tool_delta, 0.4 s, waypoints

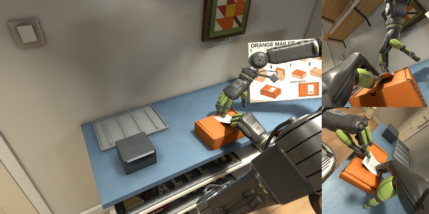R 295 542 728, 4 100 4, -89 5 -45, 96, tips 15 -12 123, 21 106 124, 4 105 126, -13 107 122, -28 104 102. L 267 530 640, -42 50 76, 36 86 -36, 0, tips 17 -37 125, 18 -49 125, 6 -45 62, -10 -43 56, -22 -42 50. Base. Camera 620, -2 58 82, 100 4 0

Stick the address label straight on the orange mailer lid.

R500499509503501500500t500500500i500500500m497504501r500500500l500500500 L501495497500500500526t499523499i498478501m500501506r500501503l500501503 B500500500
